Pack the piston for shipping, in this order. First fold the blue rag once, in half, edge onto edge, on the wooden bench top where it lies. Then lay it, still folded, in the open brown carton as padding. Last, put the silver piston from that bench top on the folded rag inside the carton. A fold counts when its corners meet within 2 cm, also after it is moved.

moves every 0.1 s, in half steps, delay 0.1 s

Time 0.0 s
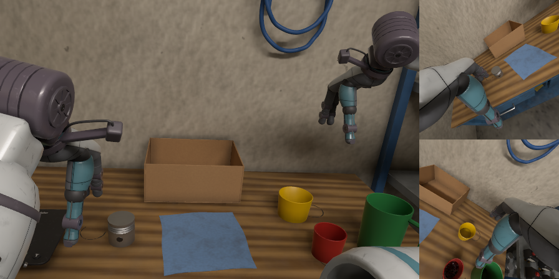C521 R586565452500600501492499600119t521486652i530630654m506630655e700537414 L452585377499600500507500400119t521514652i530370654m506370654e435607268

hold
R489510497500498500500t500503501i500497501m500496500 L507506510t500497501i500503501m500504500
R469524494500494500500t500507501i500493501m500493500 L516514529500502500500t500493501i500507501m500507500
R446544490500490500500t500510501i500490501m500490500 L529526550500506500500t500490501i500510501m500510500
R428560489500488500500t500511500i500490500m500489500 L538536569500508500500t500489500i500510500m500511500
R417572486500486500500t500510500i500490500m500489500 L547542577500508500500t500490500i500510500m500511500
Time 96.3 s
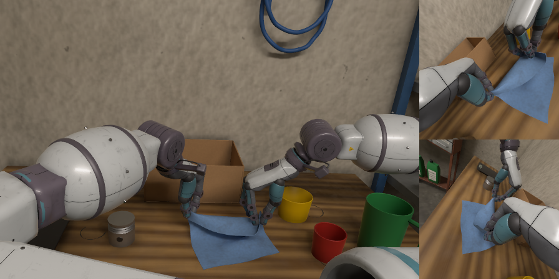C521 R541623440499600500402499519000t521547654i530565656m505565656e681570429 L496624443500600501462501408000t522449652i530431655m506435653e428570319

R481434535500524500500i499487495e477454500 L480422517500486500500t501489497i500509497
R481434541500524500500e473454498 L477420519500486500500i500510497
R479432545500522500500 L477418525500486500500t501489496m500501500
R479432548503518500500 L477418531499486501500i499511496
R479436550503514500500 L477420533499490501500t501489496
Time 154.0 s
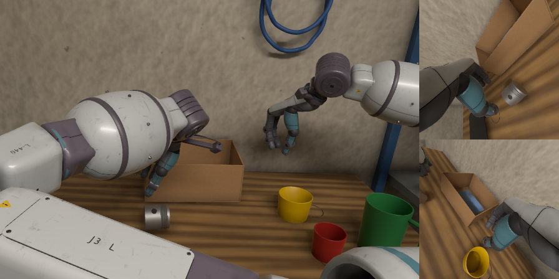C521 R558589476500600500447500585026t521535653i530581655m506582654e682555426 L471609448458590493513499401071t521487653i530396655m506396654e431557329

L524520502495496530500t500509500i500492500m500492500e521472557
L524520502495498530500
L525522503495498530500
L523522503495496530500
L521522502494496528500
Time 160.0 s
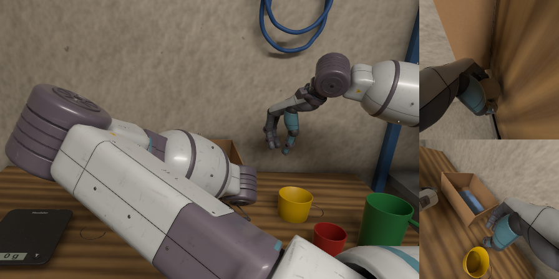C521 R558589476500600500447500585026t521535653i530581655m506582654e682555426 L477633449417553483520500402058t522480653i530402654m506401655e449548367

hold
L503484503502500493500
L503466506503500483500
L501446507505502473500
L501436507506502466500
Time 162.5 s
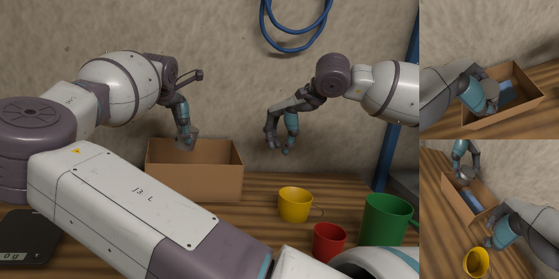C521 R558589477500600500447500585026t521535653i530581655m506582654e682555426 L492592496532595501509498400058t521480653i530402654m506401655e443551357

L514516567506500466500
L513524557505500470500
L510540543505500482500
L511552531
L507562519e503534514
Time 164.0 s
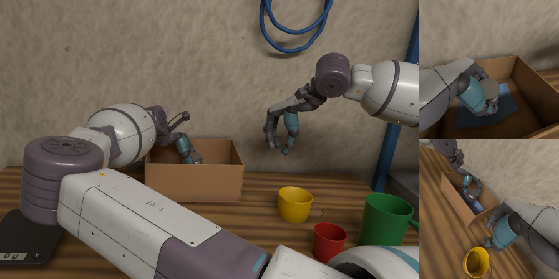C521 R558589477500600500447500585026t521535653i530581655m506582654e682555426 L497624512553585504508500400058t521480653i529402654m506401655e447569371

L500506500
hold
hold
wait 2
L500506500
L500512500
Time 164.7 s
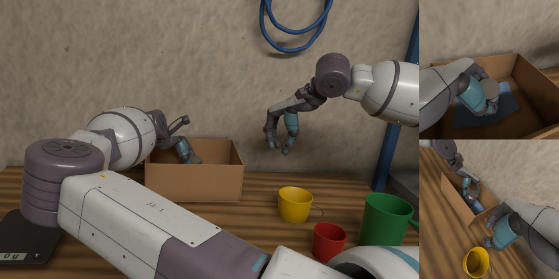C521 R558589477500600500447500585026t521535653i530581655m506582654e682555426 L497626512553585504508500400058t521480653i529402654m506401655e447570371

L500518500
L500516500
L500518500
L500514500
L499510499
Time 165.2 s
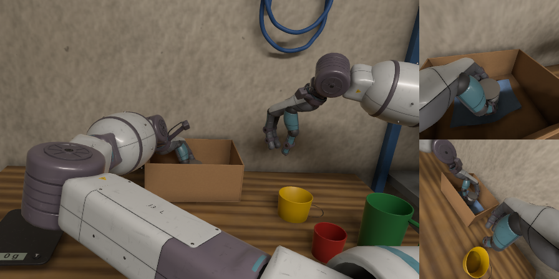C521 R558589477500600500447500585026t521535653i530581655m506582654e682555426 L497631512553585504508500400058t521480653i529402654m506401655e447571372

hold
hold
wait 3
L500496500
hold
hold
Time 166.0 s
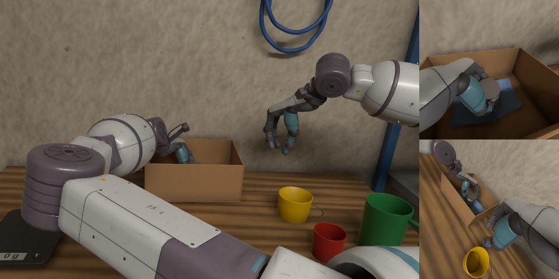C521 R558589477500600500447500585026t521535653i530581655m506582654e682555426 L497632512553585504508500400058t521480653i529402654m506401655e447572372

hold
L500502500
L500506500
hold
hold
hold
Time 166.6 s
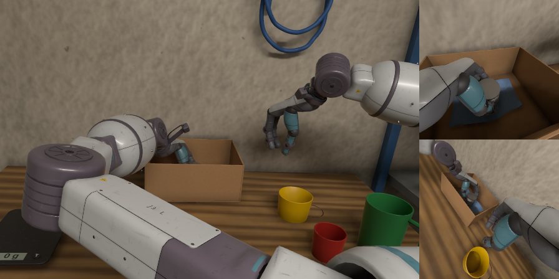C521 R558589477500600500447500585026t521535653i530581655m506582654e682555426 L497632512553585504508500400058t521480653i529402654m506401655e447572372

hold
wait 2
L500502500
L501506499
hold
hold
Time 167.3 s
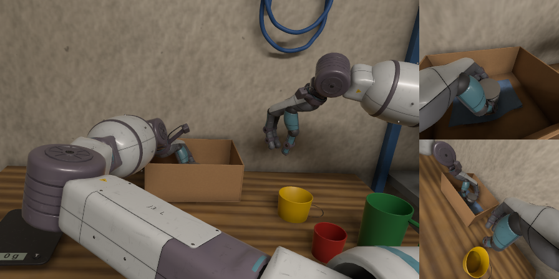C521 R558589476500600500447500585026t521535653i530581655m506582654e682555426 L497633512553585504508500400058t521480653i529402654m506401655e447572372

hold
L500502500t501491499i500506500m500504499
L500500500t499500500i500501500m500501500
Lt500501500i500499500m500499500
hold
Lt500501500i500499500m500499500
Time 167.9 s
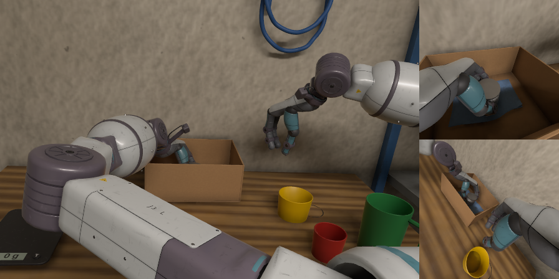C521 R558589476500600500447500585026t521535653i530581655m506582654e682555426 L497633512553585504508500400061t521482653i530401655m506400655e447572372

Li500499500m500498500
Lt500505500i500495500m500495500
Lt500509500i500492500m500492500
Lt500511500i500490500m500491500
Li500494500m500494500
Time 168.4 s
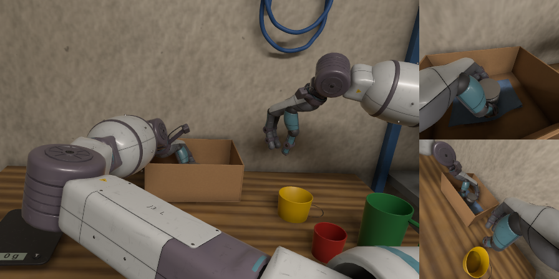C521 R558589477500600500447500585026t521535653i530581655m506582654e682555426 L497633512553585504508500400074t521489653i530394655m505393655e447572372

Lm500498500
L500496500
L500480500
L500464500
L500450500
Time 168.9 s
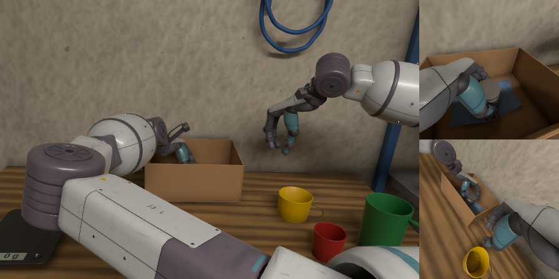C521 R558589477500600500447500585026t521535653i530581655m506582654e682555426 L497631512553585504508500400084t521494653i530390655m505390655e447572372

L500448500
L500446500
L500444500498500504500e501482499
L501432499498500510500e504468499
L504416499498500516500
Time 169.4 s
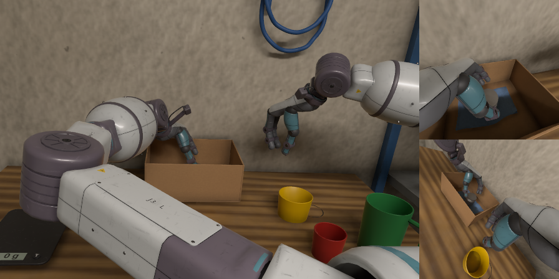C521 R558589477500600500447500585026t521535653i530581655m506582654e682555426 L497617512551586504508500400084t521494653i530390655m505390655e447567371

L502402496498502518500
L497402489498502521500
L486410477499504525500
L477422464499506531500
L464440448498510535500
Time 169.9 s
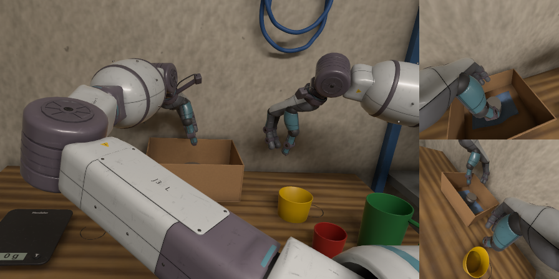C521 R558589477500600500447500585026t521535653i530581655m506582654e682555426 L495595509535594503506501400084t521494653i530390655m505390655e449553370

L459450440498512535500
L456462434498514535500
L456466437498514532500e481484454
L464476448498510527500e484494463
L472482463498506518500
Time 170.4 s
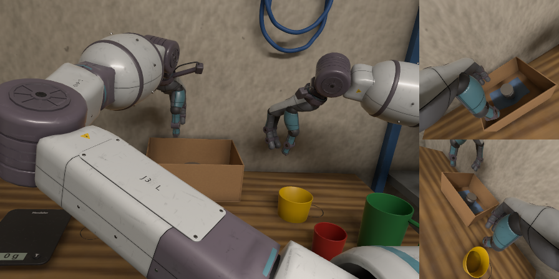C521 R558589476500600500447500585026t521535653i530581655m506582654e682555426 L483584494507600501496501400084t521494653i530390655m505390655e445545359

L486490480498504510500
hold
hold
L501502501499500501500
hold
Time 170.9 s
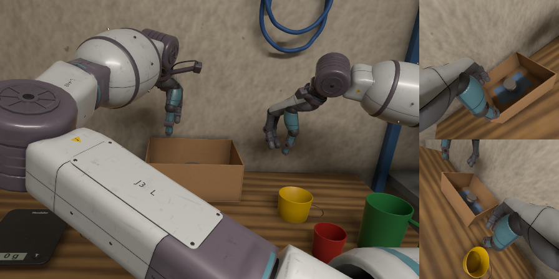C521 R558588476500600500447500585026t521535653i530581655m506582654e682555426 L480582490500600500494500400084t521494653i530390655m505390655e444545355

L500500500
hold
hold
hold
hold
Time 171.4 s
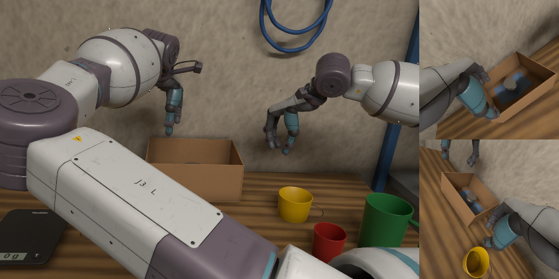C521 R558589476500600500447500585026t521535653i530581655m506582654e682555426 L480582490500600500494500400084t521494653i530390655m505390655e444544356

hold
hold
hold
hold
hold
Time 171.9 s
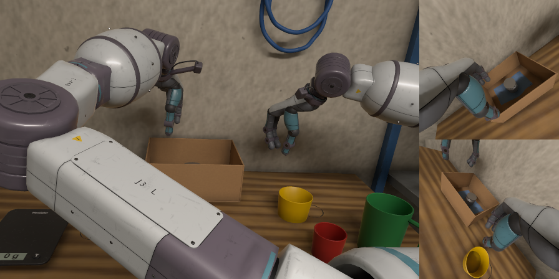C521 R558589477500600500447500585026t521535653i530581655m506582654e682555426 L480582490500600500494500400084t521494653i530390655m505390655e444544356

done
